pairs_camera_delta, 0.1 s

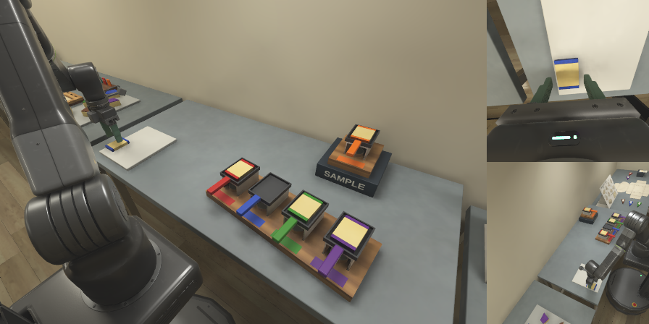R -485 -97 897, 5 78 62, 79 35 -51, 62. Base. Camera 512, -5 -78 -62

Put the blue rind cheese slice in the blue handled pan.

position x=+0 y=+8 z=+7 | base forward=+0 left=+0 turn_left=+0.0
